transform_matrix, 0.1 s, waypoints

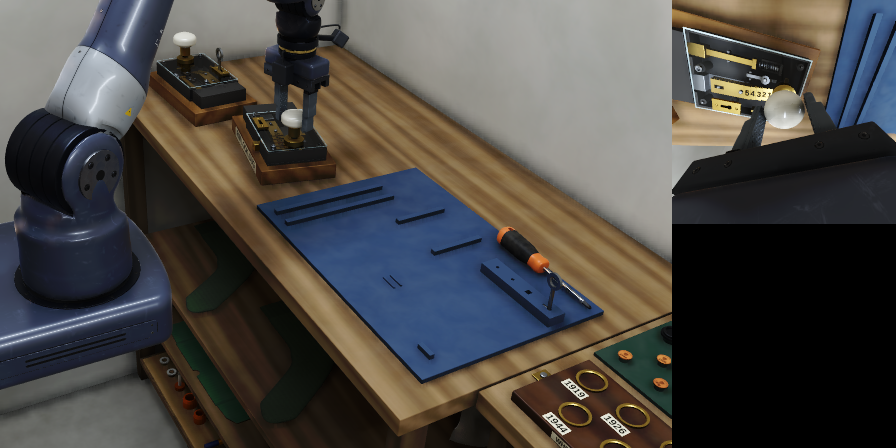R 511 237 107, 0 0 -100, 33 -94 0, 53. Base. Camera -147 -972 755, 45 72 -53, 87 -50 7
matrix: 0.944 0.330 -0.001 0.511 0.330 -0.944 -0.005 0.237 -0.003 0.004 -1.000 0.107; gripper: 0.053
base: 0.000 0.000 0.000

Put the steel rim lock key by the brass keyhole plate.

matrix: 0.944 0.330 0.003 0.511 0.330 -0.944 -0.008 0.237 0.000 0.009 -1.000 0.122
